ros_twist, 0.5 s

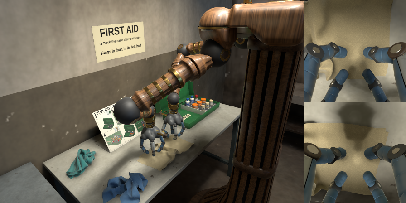R 428 27 861, 1 0 -100, -74 -67 0, 55, tips 0 -38 179, 37 0 179, 0 37 179, -38 0 179. L 449 251 857, -6 0 -100, -67 74 4, 50, tips 0 35 179, 35 0 179, -1 -35 179, -35 0 179. Base. Camera -231 1122 1678, 56 -73 -40, -81 -59 -5

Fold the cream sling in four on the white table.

right_twist: {linear: {x: -0.007, y: -0.010, z: -0.061}, angular: {x: 0.00, y: 0.01, z: -0.01}}
right_gripper: {position: 0.056}
right_thumb: {thumb_x: 0.000, thumb_y: 0.000, thumb_z: 0.000}
right_index: {index_x: 0.000, index_y: 0.000, index_z: 0.000}
right_middle: {middle_x: 0.000, middle_y: 0.000, middle_z: 0.000}
right_ring: {ring_x: 0.000, ring_y: 0.000, ring_z: 0.000}
left_twist: {linear: {x: 0.009, y: 0.010, z: -0.073}, angular: {x: 0.01, y: 0.03, z: -0.01}}
left_gripper: {position: 0.050}
left_thumb: {thumb_x: 0.000, thumb_y: 0.000, thumb_z: 0.000}
left_index: {index_x: 0.000, index_y: 0.000, index_z: 0.000}
left_middle: {middle_x: 0.000, middle_y: 0.000, middle_z: 0.000}
left_ring: {ring_x: 0.000, ring_y: 0.000, ring_z: 0.000}
cmd_vel: {linear: {x: 0.000, y: 0.000}, angular: {z: 0.000}}
